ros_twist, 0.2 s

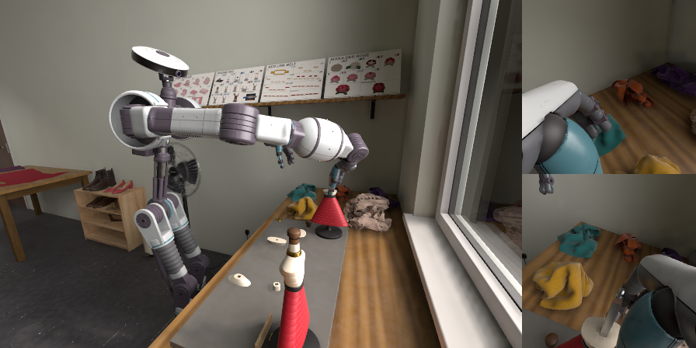R 800 -56 1034, -29 7 -95, 26 97 -1, 25, tips 22 25 153, 22 87 155, 9 55 82. L 589 211 1102, 32 -15 -93, -43 -90 -1, 91, tips 22 -2 154, 30 -113 155, 6 -115 154. Base. Camera 639 -1113 1378, -14 96 -25, 99 14 -4

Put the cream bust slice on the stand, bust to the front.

right_twist: {linear: {x: 0.045, y: -0.038, z: 0.067}, angular: {x: 0.00, y: 0.00, z: 0.00}}
right_gripper: {position: 0.032}
right_thumb: {thumb_x: 0.000, thumb_y: -0.016, thumb_z: 0.000}
right_index: {index_x: -0.001, index_y: 0.025, index_z: 0.000}
right_middle: {middle_x: 0.000, middle_y: -0.005, middle_z: 0.026}
left_twist: {linear: {x: 0.039, y: -0.092, z: -0.059}, angular: {x: 0.04, y: 0.10, z: -0.68}}
left_gripper: {position: 0.089}
left_thumb: {thumb_x: 0.000, thumb_y: 0.000, thumb_z: 0.000}
left_index: {index_x: 0.000, index_y: 0.000, index_z: 0.000}
left_middle: {middle_x: 0.000, middle_y: 0.008, middle_z: 0.000}
cmd_vel: {linear: {x: 0.000, y: 0.000}, angular: {z: 0.00}}
